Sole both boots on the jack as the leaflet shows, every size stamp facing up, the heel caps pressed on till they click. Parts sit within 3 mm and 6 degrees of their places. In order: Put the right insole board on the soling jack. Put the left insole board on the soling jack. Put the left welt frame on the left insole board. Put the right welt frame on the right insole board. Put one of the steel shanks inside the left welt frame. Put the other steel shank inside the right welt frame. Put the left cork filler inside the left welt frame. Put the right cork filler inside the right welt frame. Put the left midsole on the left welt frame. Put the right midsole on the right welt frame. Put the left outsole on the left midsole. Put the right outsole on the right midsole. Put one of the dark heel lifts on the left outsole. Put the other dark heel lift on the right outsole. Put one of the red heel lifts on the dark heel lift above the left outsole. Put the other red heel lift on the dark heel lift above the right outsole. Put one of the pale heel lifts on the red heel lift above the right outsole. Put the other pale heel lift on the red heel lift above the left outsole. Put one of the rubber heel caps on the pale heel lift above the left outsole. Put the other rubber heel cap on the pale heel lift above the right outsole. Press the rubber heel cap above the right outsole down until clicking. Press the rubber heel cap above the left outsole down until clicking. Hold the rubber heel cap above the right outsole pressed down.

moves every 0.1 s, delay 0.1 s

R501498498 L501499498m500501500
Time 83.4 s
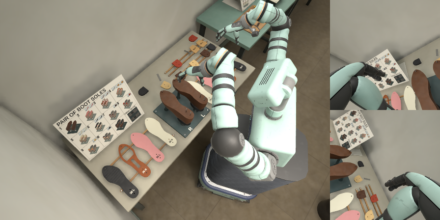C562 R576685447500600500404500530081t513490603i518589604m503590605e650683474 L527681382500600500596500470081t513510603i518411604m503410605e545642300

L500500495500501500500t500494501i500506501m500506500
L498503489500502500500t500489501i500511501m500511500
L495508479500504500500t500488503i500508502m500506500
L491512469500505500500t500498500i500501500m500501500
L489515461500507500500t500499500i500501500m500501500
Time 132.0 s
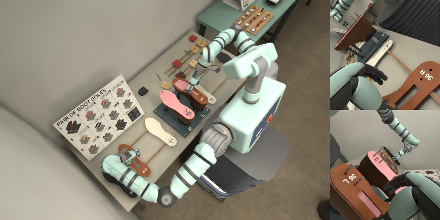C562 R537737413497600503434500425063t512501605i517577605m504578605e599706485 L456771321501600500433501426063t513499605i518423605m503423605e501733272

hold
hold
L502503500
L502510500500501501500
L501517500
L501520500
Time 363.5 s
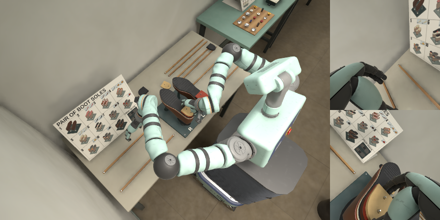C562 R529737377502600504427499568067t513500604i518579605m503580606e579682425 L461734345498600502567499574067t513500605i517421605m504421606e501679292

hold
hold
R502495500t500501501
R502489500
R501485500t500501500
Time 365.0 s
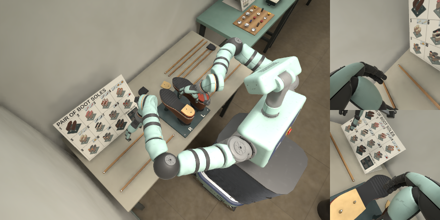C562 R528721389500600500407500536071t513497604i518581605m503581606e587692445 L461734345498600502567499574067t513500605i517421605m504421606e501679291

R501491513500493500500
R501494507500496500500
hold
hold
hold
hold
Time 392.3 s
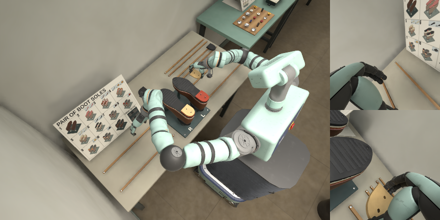C562 R545742439499600501418499558059t513504605i518575605m503576605e615731469 L467734352498600502567500574067t513500605i517421605m504421606e506679298

R508475454499504499500e478434493
R507480452499504499500t499511500e477437484
R506485451499505500500e476443476
R506492453499505500500e477455472
R505498459499503500500e481464471
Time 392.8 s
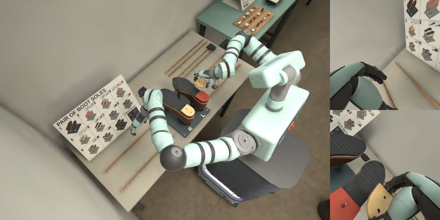C562 R549730414500600501423499564059t513504605i518575605m503576605e603695463 L467734352498600502567500574067t513500605i517421605m504421606e506679298

R504503471499502500500
R503505483
R502502493
hold
hold
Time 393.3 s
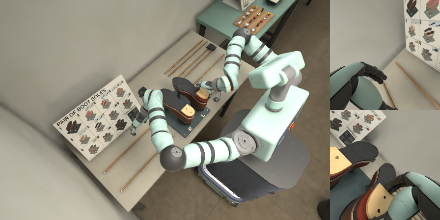C562 R550732400500600500426500567059t512504605i518575605m503576605e596684453 L467734352498600502567499574067t513500605i517421605m504421606e506679298

hold
R501501499501501499500
R501504500
R501504500501500499500
R502504500
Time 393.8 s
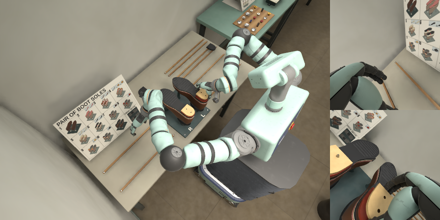C562 R550733400501600501426500568059t512504605i518575605m503576605e595684452 L466734352498600502567499574067t513500605i517421605m504421606e506679298

R502503500
R502503500
hold
hold
hold
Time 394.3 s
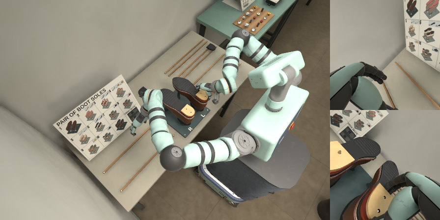C562 R550735400501600502426500568059t512504605i518575605m503576605e595685452 L467734352498600502567499574067t513500605i517421605m504421606e506679298

R501501499
R501504499501501500500t501511500
hold
R502500500
R502499500
hold
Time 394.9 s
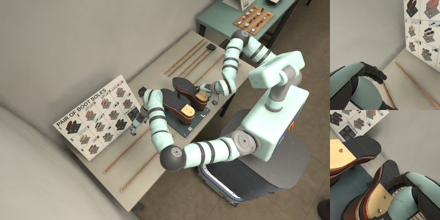C562 R550737399502600503427499568059t512504605i518575605m503576605e594685451 L467734352498600502567499574067t513500605i517421605m504421606e506679298

Rt501508500i500496500m500496499
Rt500503500i500499500m500499500
Rt500499500i500501500m500501500
Rt500499500i500501500m500501500
Rt500498500i500502500m500502500
Rt500498500i500503500m500503500
Rt500497500i500504500m500504500
hold
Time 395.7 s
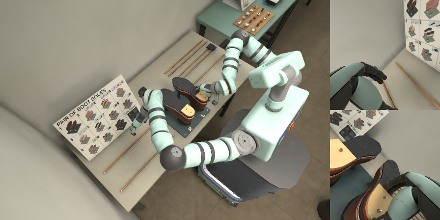C562 R550737399502600503427499568066t512500605i518579605m503579605e594685451 L467734352498600502567499574067t513500605i517421605m504421606e506679298

Rt500498500i500502500m500502500
hold
R501498500t500499500
R501493500
R502487500
R502485499
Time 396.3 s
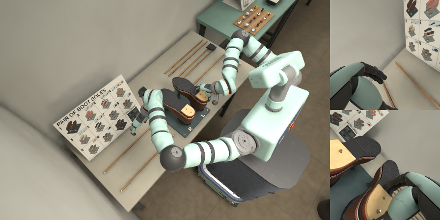C562 R550736400502600503427499568071t512497605i518581605m503581605e595684451 L466734352498600502567499574067t513500605i517421605m504421606e506679298

R501485499
R501490500
hold
hold
hold
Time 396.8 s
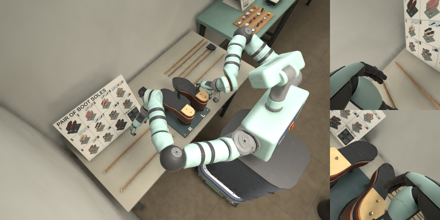C562 R550731399502600502427499568071t512497605i518581605m503581605e596680450 L466734352498600502567499574067t513500605i517421605m504421606e506679298

R504497507i500499500
R506495516
R509496529500499500500
R512498540500498500500
R514502547500498500500e534527538
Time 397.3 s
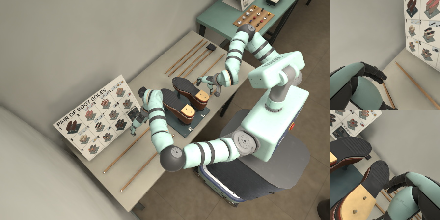C562 R553730412501600502426499567071t512497605i518580605m503581605e605683461 L467734352498600502567499574067t513500605i517421605m504421606e506679298

R515507551500498500500e538533536
R515510551e541537533
R515512550
R514513550
R515515550500500500500
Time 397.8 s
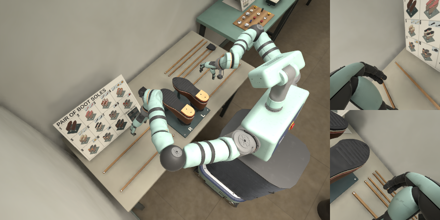C562 R559735437501600502424500565071t512497605i518580605m503581605e623698476 L467734352498600502567499574067t513500605i517421605m504421606e506679298

R515516549
R515516549500501501500e543529507
R514516549e539525503
R514517549501502500500e537519501
R514517549501502500500e532515498
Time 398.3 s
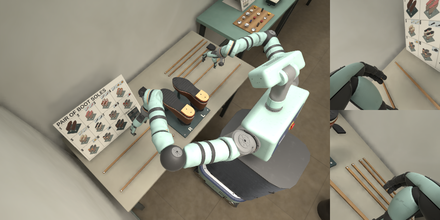C562 R567746468501600501425500567071t512497605i518580605m503581605e652715482 L467734352498600502567499574067t513500605i517421605m504421606e506679298

R514516548500502500500
R514516548500502500500
R514516549500502501500
R514516549
R514516549
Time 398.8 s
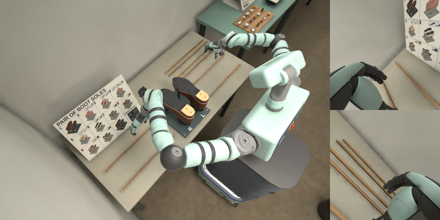C562 R574754493501600500427500569071t512497605i518580605m503581605e664719480 L467734352498600502567500574067t513500605i517421605m504421606e506679298

R515516549
R514516548
R513516547500499500500
R513517547500498500500
R512518544501497501500
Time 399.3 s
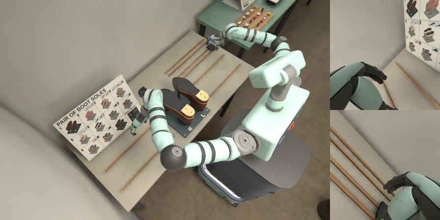C562 R582765523501600500426501568071t512497605i518580605m503581605e668724479 L467734353498600502567500574067t513500605i517421605m504421606e506679298

R510518538501497501500
R507515526
R503511513500499500500
R500505504
hold
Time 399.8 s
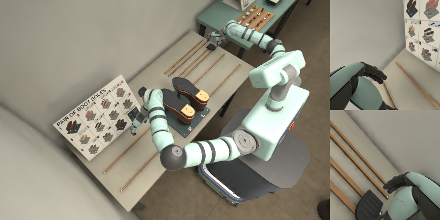C562 R586773536500600500424500565071t512497605i518580605m503581605e664728479 L467734353498600502567500574067t513500605i517421605m504421606e506679298

hold
hold
hold
hold
R499498498
hold
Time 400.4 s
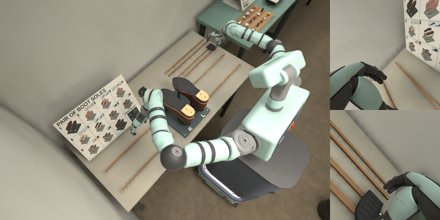C562 R585773536500600500424500565071t512497605i518580605m503581605e664728479 L467734353498600502567500574067t513500605i517421605m504421606e506679298

hold
hold
R501505499
R501512499
R500516499
R500516499
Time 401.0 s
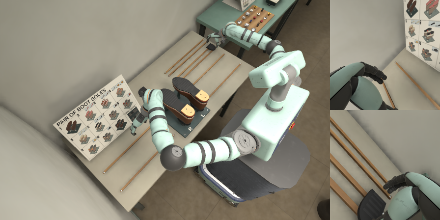C562 R585777536500600500424500565071t512497605i518580605m503581605e663731478 L467734353498600502567500574067t513500605i517421605m504421606e506679298

R501513498
R501509498
R501503499
hold
hold
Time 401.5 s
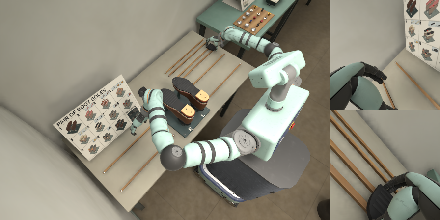C562 R585783536500600500424500565071t512497605i518580605m503581605e663733478 L467734353498600502567500574067t513500605i517421605m504421606e506679298

R500498499t500502500i500497500m500497500
Rt500505500i500496500m500495500
Rt500503500i500499500m500499500
Rt500504500i500497500m500499500
Rt500501500m500498500
Rt500504500i500495500m500495500
Rt500504500i500495500m500495500
Rt500499500i500499500m500495500
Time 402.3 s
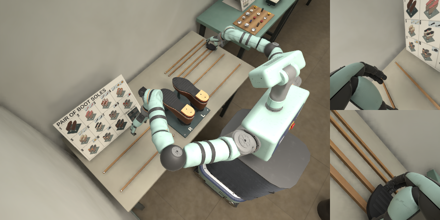C562 R585783536500600500424500565060t513503605i518575605m503575605e662733478 L467734353498600502567500574067t513500605i517421605m504421606e506679298

Rt500502500i500498500m500499500
Rt500508500i500496500
Rt501513500i500493500m500499499
Rm500497499
Rt501512500i500491500m500495500
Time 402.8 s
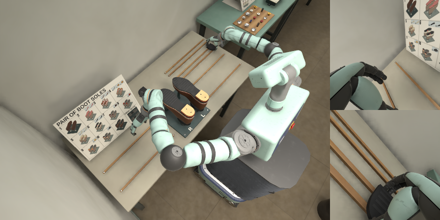C562 R585783536500600500424500565058t513504604i518574605m503575605e662733478 L467734353498600502567500574067t513500605i517421605m504421606e506679298

hold
hold
Rt500512500
R501496499
R501491499
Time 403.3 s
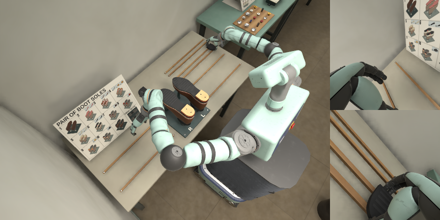C562 R585783536500600500424500565057t513504605i518573605m503574605e663733478 L467734353498600502567500574067t513500605i517421605m504421606e506679298

R500485497
R498480487500503500500
R495477476500505500500
R492475465500507500500
R489476456500509500500
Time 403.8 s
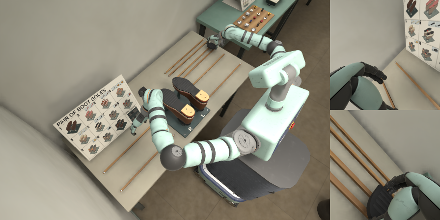C562 R583774529500600500428500569057t512504605i518573605m503574605e667728478 L467734353498600502567500574067t513500605i517421605m504421606e506679298

R488477452500509500500
R488478452500508500500
R488478452499508500500
R488478451499507500500
R488478451499506500500
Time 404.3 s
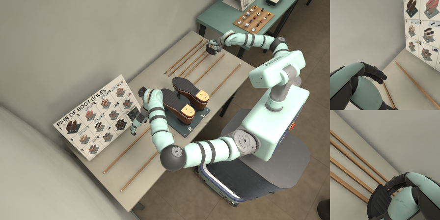C562 R577764506500600501439499579057t512504605i518573605m503574605e667724479 L467734352498600502567500574067t513500605i517421605m504421606e506679298

R487479451499505500500
R487478451499503499500
R487478452500502499500
R487479451
R487478451499500500500
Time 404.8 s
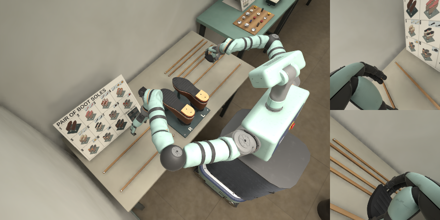C562 R571752479500600501446499584057t512504605i518573605m503574605e655720481 L467734352498600502567500574067t513500605i517421605m504421606e506679298

R488478451499499500500
R488479451499497499500
R488479451499496499500
R487480451499495500500
R487481451499495500500e460477487
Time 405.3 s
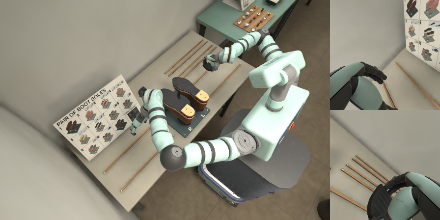C562 R563741449500600501443500582057t512504605i518573605m503574605e630704479 L467734352498600502567500574067t513500605i517421605m504421606e506679298

R488482451500494500500e460479484
R488483451500493500500e462472479
R488484450499493500500e465469476
R488486450499493500500e466475473
R488488450499493500500e466484471
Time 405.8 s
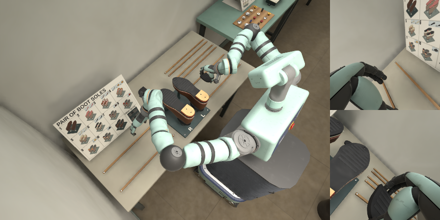C562 R555732422500600501433500574057t512504605i518573605m503574605e609688466 L466734352498600502567499574067t513500605i517421605m504421606e506679298

R489492453499494500500t502512500i499492500e468491471
R491496459499494501500e475491473
R494501471499496501500e484492480
R497504483500498501500e490500490
R500503493e495504497
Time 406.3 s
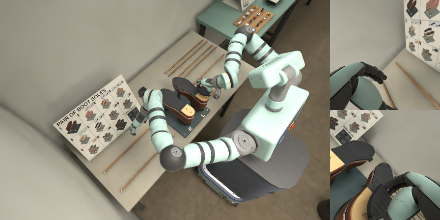C562 R550731401500600501427500568057t514504605i518573605m503574605e597682452 L466734352498600502567499574067t513500605i517421605m504421606e506679298

R501501499499499500500e500503502
Rt499512500e501502502
hold
hold
R502499499502500499500
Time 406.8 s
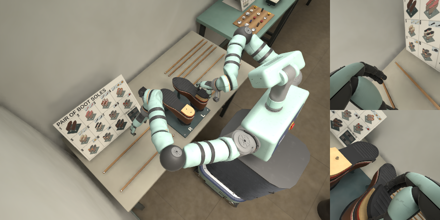C562 R549732400500600500426500567057t513504605i518573605m503574605e597682452 L467734352498600502567499574067t513500605i517421605m504421606e506679298

R501499499503500498500
R500499499503499497500
R500500500504499497500
R501500499505499496500
R501500499505499496500e494501493
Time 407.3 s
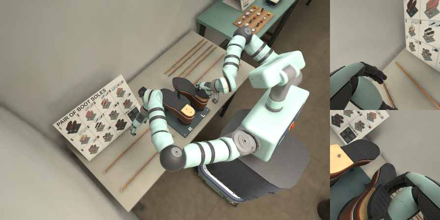C562 R549732400505600506425500566057t512504605i518573605m503574605e595679448 L466734352498600502567499574067t513500605i517421605m504421606e506679298

R501501499503499497500
R501503499502500498500
R501503500
R501503500
hold
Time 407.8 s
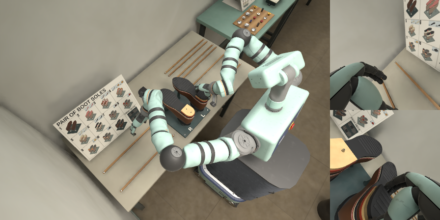C562 R549734399510599511425500566057t512504605i517573605m503574605e593680446 L466734352498600502567499574067t513500605i517421605m504421606e506679298

hold
hold
hold
R502499500
R503499501
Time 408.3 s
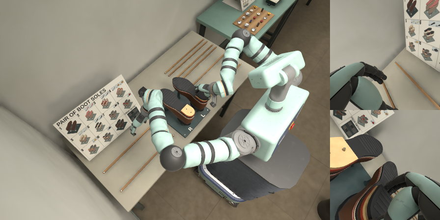C562 R549735399510599511425500566058t512503605i517573605m503574605e593680446 L467734352498600502567499574067t513500605i517421605m504421606e506679298

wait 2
Rt501510500i500494500m501497499
Rt500503500i500498500m500499500
Rt500499500i500501500m500501500
Rt500499500i500501500
Rt500498500i500502500m500502500
Rt500498500i500502500m500503500
Rt500496500i500505500m500505500
Rt500497500
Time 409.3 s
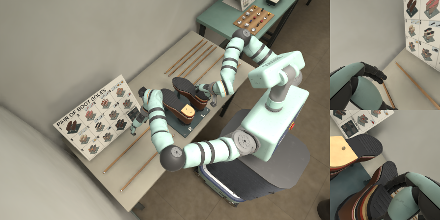C562 R549735400510599511425500566064t513500604i518576605m503577605e593680447 L467734352498600502567499574067t513500605i517421605m504421606e506679298

Rm500503500
hold
R501498500i500501500
R501494499
R501489499
R501487499
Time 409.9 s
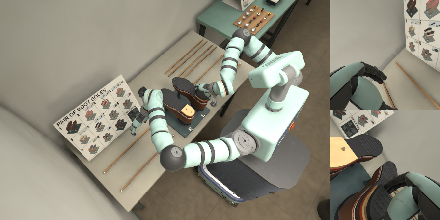C562 R549734399510599511425500566071t512497604i518581605m503581605e593679446 L466734352498600502567499574067t513500605i517421605m504421606e506679298

R501488499
hold
R501497500
hold
hold
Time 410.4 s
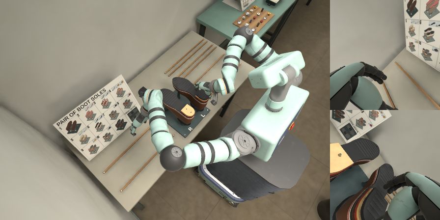C562 R549730399509599511425500566071t512497604i518581605m503581605e594676446 L467734352498600502567499574067t513500605i517421605m504421606e506679298

R502493500
R502485500499500501500
R502474500497500503500e507494505
R502466501495500505500e510493507
R502463501494500505500e513490508
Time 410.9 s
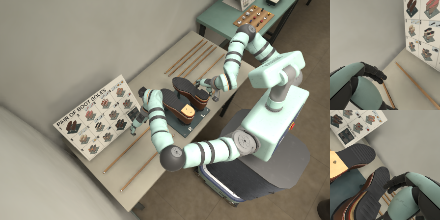C562 R549720399505600507425500566071t512497604i518581605m503581605e598672447 L467734352498600502567499574067t513500605i517421605m504421606e506679298

R502464501494500505500e512492508
R502471501496500504500
R502482500
R502491500
hold
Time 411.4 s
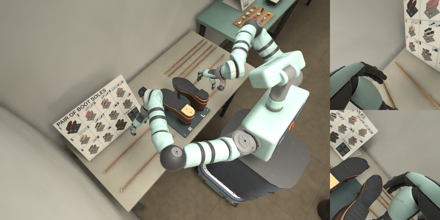C562 R549707399500600501425500566071t512497604i518581605m503581605e602668449 L467734352498600502567499574067t513500605i517421605m504421606e506679298

hold
hold
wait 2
B505507500
B515518500
B524529499
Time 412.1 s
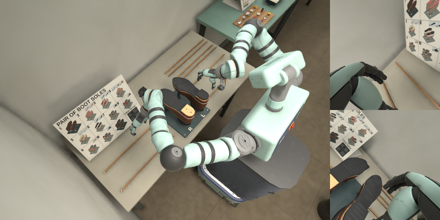C562 R548707399500600501425499566071t512497604i518581605m503581605e598668448 L466733352497600502567500574067t513500605i517421605m504421606e502679298

B530536499
B534541499
B534541500
B531537500
B524528500
